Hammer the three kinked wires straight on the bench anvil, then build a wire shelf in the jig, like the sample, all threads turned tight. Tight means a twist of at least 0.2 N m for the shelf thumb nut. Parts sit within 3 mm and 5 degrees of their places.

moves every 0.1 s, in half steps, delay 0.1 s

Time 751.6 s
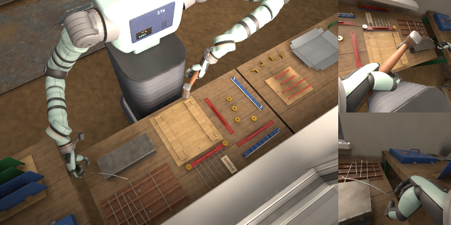C565 R412738295554583487477500403010t514523591i514556591m505536562e373703395 L513701391408535516480422559000t530445585i517464554m504466554e602645445

hold
Lt499496498
hold
hold
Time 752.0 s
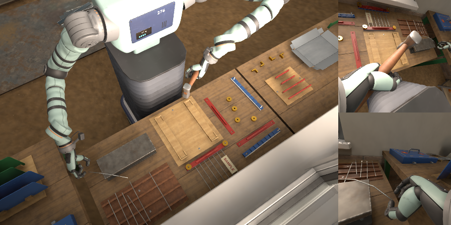C565 R412738295554583487477500403010t514523591i514556591m505536562e373703395 L513701391408535516480422559000t530445585i517464554m505466554e602645445

hold
hold
hold
Lm500499499
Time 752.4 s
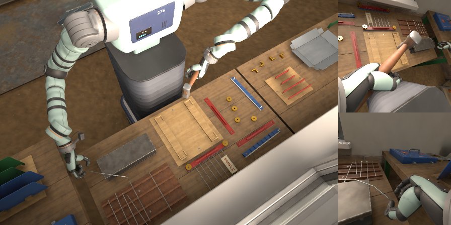C565 R412738295554583487477500403010t514523591i514556591m505536562e373703395 L513701391408535516480422559000t530445585i517464554m505466554e602645445

hold
Lt498497498
hold
hold
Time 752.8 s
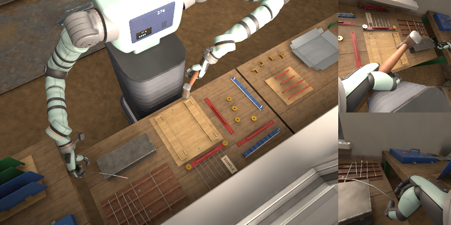C565 R412738295554583487477500403010t514523591i514556591m505536562e373703395 L513701391408535516480422559000t529445585i517464554m505466554e602645445

Lm500500499
hold
hold
hold
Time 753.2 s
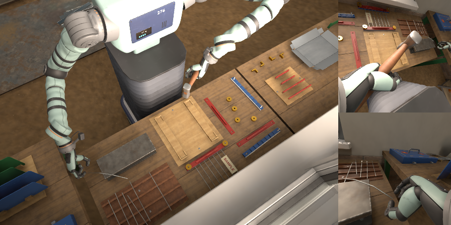C565 R412738295554583487477500403010t514523591i514556591m505536562e373703395 L513701391408535516480422559000t529445585i517464554m505466554e602645445

hold
hold
hold
hold
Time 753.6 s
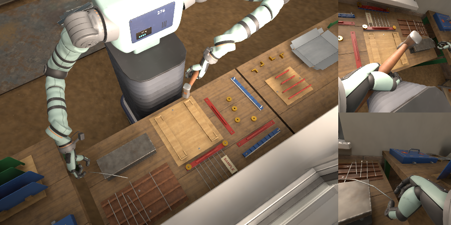C565 R412738295554583487477500403010t514523591i514556591m505536562e373703395 L513701391408535516480422559000t529445585i517464554m505466554e602645445

Lt499497499
hold
hold
Li501495493
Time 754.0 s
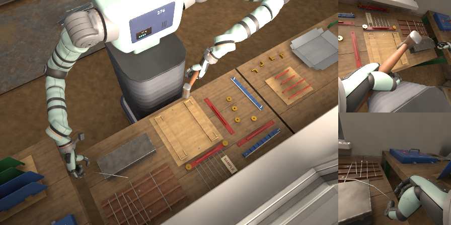C565 R412738295554583487477500403010t514523591i514556591m505536562e373703395 L513701391408535516480422559000t529445586i517464554m505466554e602645445

hold
hold
Lt499497497
hold
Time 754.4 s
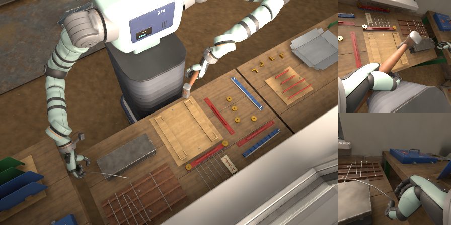C565 R412738295554583487477500403010t514523591i514556591m505536562e373703395 L513701391408535516480422559000t529445586i518464554m505466554e602645445

hold
hold
Li500495492
hold
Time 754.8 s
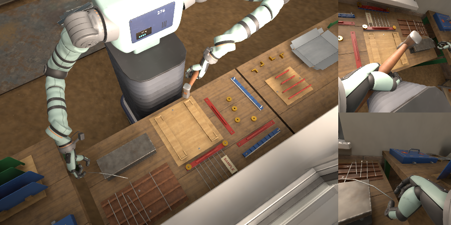C565 R412738295554583487477500403010t514523591i514556591m505536562e373703395 L513701391408535516480422559000t529445585i518464554m505466554e602645445

hold
Lt500497499
hold
hold
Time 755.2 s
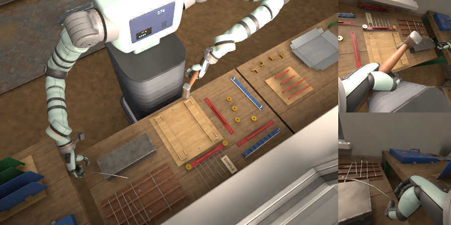C565 R412738295554583487477500403010t514523591i514556591m505536562e373703395 L513701391408535516480422559000t530445586i517464554m505466554e602645445

Li501495492
hold
hold
Lt499497498
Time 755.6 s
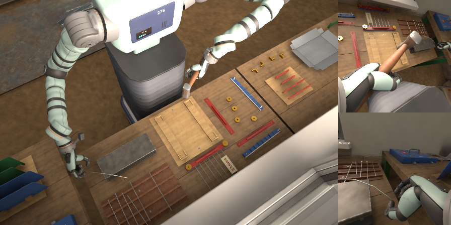C565 R412738295554583487477500403010t514523591i514556591m505536562e373703395 L513701391408535516480422559000t530445586i517464554m505466554e602645445

Lm500501499
R500498500500498500500t500501500i500497500
R502502496500494500500t500501499i500498499
R503506492500492500500t501507497i502492497m500500498 Lm500500499
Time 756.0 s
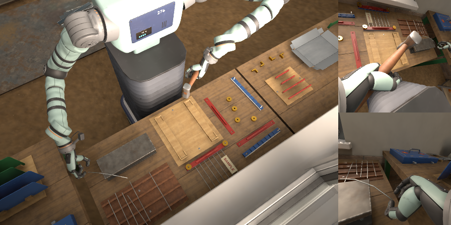C565 R412738295554583488479500402008t514524590i515554591m505536562e372703394 L513701391408535516480422559000t530445586i517464554m505467554e602645445

R505508490500490500500t501500500i500499500m500501500
R505508490500492500500t501505498i501494498m500500499 Li501495492
R506508495497496500500t500498502i499503502m500500501
R507508499 Lm500499499
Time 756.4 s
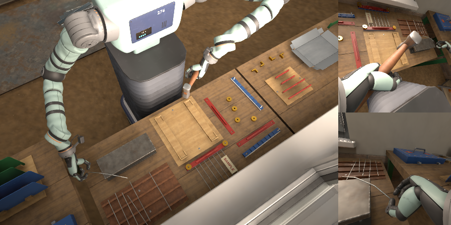C565 R413741293555583491484499401003t515528589i515550590m505536561e372702391 L513701391408535516480422559000t530445586i517464554m504467554e602645445

R507504502500498500500
Rt500499500i500501500
hold
R499496501
Rt500503500i500497500
Rt500505500i500495500
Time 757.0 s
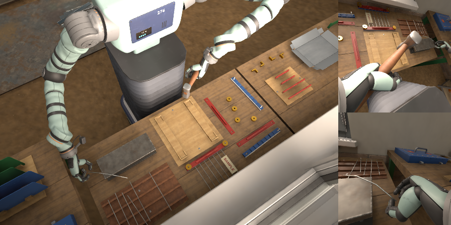C565 R414742293555583491485500401006t515526590i515553591m505536562e372702390 L513701391408535516480422559000t530445586i517464554m504466554e602645445

Lt498497498
Ri501495500
Rt500502500i501495500 Li501496492
Rt500502500i501495500
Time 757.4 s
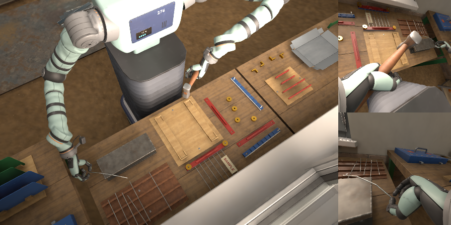C565 R414742293555583491485500401000t515530590i516548592m505536562e372702390 L513701391408535516480422559000t529445585i517464554m504466554e602645445

Rt500503500i500495500
Rt500504500
Rt500504500 L497494500
Rt500503498i501496497 L482488489499500501500
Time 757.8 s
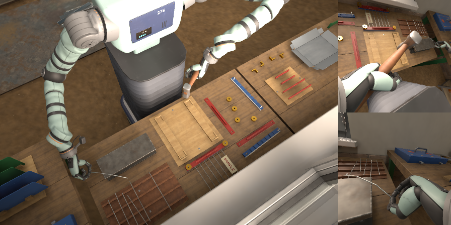C565 R414742293555583491485500401000t515532591i516544592m505536562e372702390 L513701391408535516480422559000t529445585i518464554m504466554e602645445

Rt502510493i503489492m500500498 L463480477500500503500
Rt503516488i504483486m500500497 L445470463503500506500
Rt503518487i505482485 L430464453502500509500
Ri504483485m500500497 L423462448502500509500
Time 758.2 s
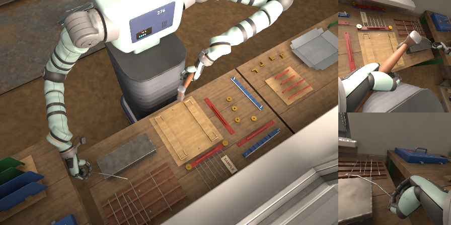C565 R414742293555583491485500401000t515533591i516543592m505536560e372702390 L503696384407532517483420557000t529445585i518464554m504466554e599647429

R500494503 L423460448501500510500
R500476503m500500497 L423458448501498510500t499497499
R500456503 L423458448502498509500
R503446506500498500500 L423458448502498509500
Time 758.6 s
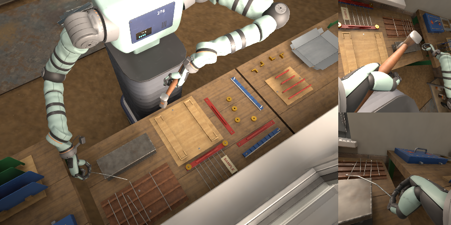C565 R414740292555583491485500401000t515533591i516543592m505536557e372702390 L488689374405525518489417555000t529445586i518464554m504466554e591647414

R508446509500494500500m500500498 L423460448501498510500
R520462519497482500500 L425460447501498510500
R533482530497470500500 L425458447501500510500
R538492533497464500500m500501498 L423458448501498510500t500497497
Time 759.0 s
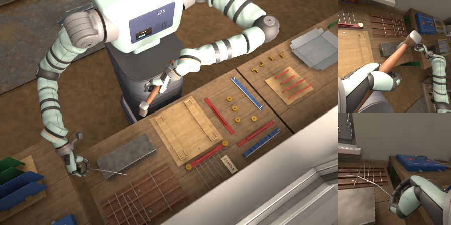C565 R416730295555583494491499400000t515533591i516543592m505537555e367697390 L471681362404518519494414551000t529445586i518464554m504466554e578646397

R541494533497462500500 L423460448501498510500
R542494535497462500500 L426460448501498510500m501500499
R542492535497462500500e496492487 L432462451501498507500t499497498
R541494536497464500500e501496486 L447468462500498506500
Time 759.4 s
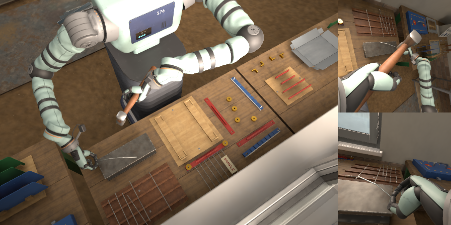C565 R425730302554584508519497402000t515533591i516543592m505538553e364693387 L453673350403510520501413549000t530445585i518464554m505466554e562646386

R535498533497466500500 L463476474500498506500m500500499
R524512521497478500500 L482486489
R512524511499490499500 Li500495492
R505518506
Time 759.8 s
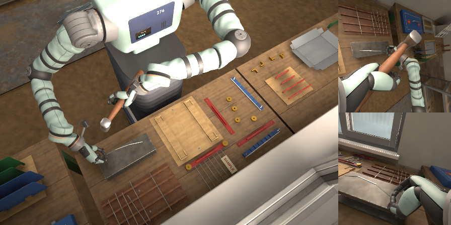C565 R432731308551584518541495409000t515533591i516543592m505538553e364693385 L444668343402507520504412547000t530445585i518464554m505466554e553646382

hold
Lt499497499
R500496503
Lm499500499
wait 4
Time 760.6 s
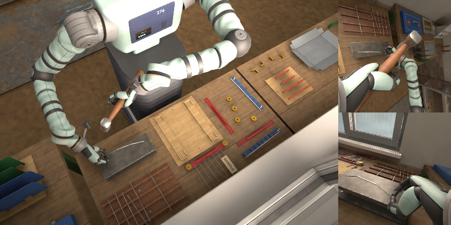C565 R433734309551584519542495410000t515533591i516543592m505538553e365694386 L444668343402506520504412547000t530445586i517464554m504466554e553645382

R503496503 L503494503
L504494504
Lt498497498m501499499
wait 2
R500500503500496500500
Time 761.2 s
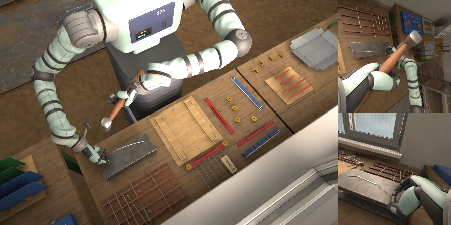C565 R433734309551584519542495410000t515533591i516543592m505538553e365694385 L445668343402506520504412547000t529445586i517464554m505466554e553645382

R501502501500494500500 Li501496491m500500499
R501504501
R501506501500498500500
R501504501
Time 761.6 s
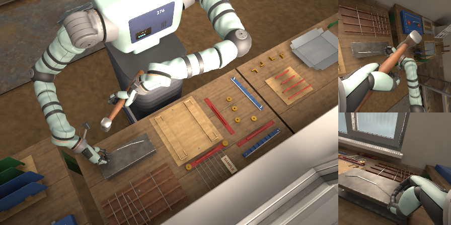C565 R433735309551584521545495411000t515533591i516543592m505538553e366694385 L445668343402506520504412547000t529445586i517464554m505466554e553645382

R500498503
Li501495492
hold
hold
L503510500482500468500t500497498
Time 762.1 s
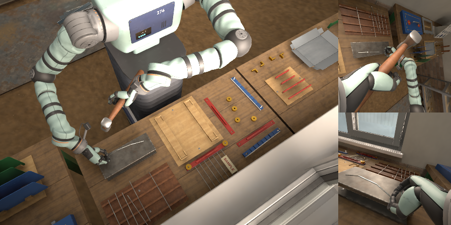C565 R433736309551584521545495411000t515533591i516543592m505538553e366695385 L445668343402506520504412547000t529445586i517464554m505466554e553645382

R500498500499498501500 L504544499469500442500e462416488
L503656497476498459500
L503772497
R503496500500500500500 L504818502
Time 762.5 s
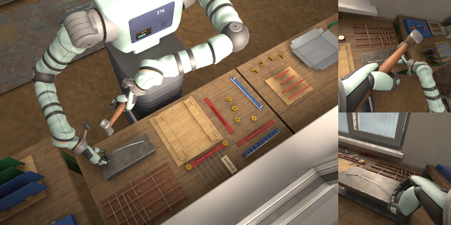C565 R432736309550584521546495411000t515533591i516543592m505538553e366695384 L445686342408535516481421559000t530445585i518464554m505466554e548641380

R504496502 L504792507499500499500
R501496504499500501500 L499574511e485570522
R500496506497500503500 L500322508499496499500m500501498e545406475
R500496506497500503500 L498198504510498523500e565344468
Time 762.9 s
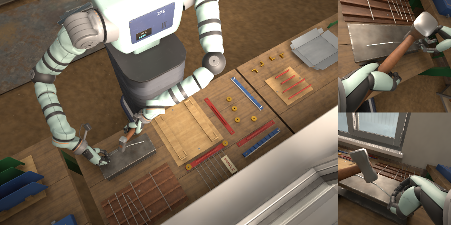C565 R433736308549584521546495411000t515533591i516543592m505538553e366695384 L446727342408535517481421559000t530445585i518465554m505466554e545666383

R500496503 L492178510523500552500
L494278511520502546500t498497499
L501408507509504522500
hold
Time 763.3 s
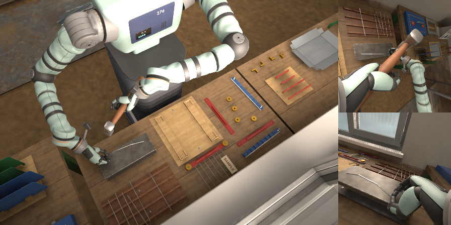C565 R433736309549585520546494412000t515533591i516543592m505538553e366695384 L445675343402510518500413549000t530445585i518465554m505467554e553648382

L500494503t499497498m500499499
hold
hold
L501494504
